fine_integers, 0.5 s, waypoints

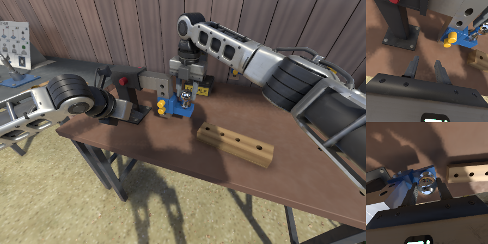R 590 -71 148, 3 5 -100, -47 -88 -6, 46. L 525 117 124, 63 -28 -72, -41 -91 0, 40. Base. Camera 124 -9 419, 76 -8 -65, -11 -99 0
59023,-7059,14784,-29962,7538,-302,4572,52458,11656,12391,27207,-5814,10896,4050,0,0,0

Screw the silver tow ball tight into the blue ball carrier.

59015,-6985,14772,-21679,21987,187,3887,52424,11665,12426,27205,-5814,10899,4050,-11,6,2
